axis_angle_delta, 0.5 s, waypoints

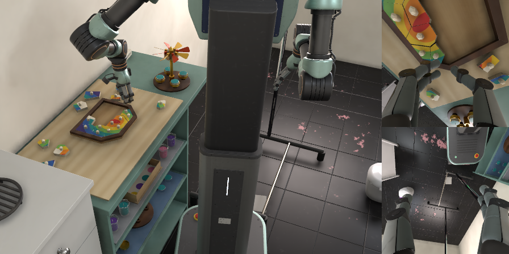R 257 -242 969, 0 0 -100, 0 100 0, 126, tips 0 -75 146, 12 74 147, -12 74 147. L 228 447 876, -4 -7 -100, 78 62 -8, 19, tips 0 19 145, 12 -18 147, -12 -17 146. Base. Camera -1249 35 1955, 77 7 -63, 10 -100 1

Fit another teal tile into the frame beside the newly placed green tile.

right position: 0.0 0.0 0.0; rotation: 0.52 0.85 0.06 0.1
left position: 12.3 4.7 0.0; rotation: 0.10 -0.03 0.99 36.6; gripper: 1.9; thumb: 0.0 0.0 0.0; index: 0.0 0.0 0.0; middle: 0.0 0.0 0.0
base: -0.1 0.0 0.0
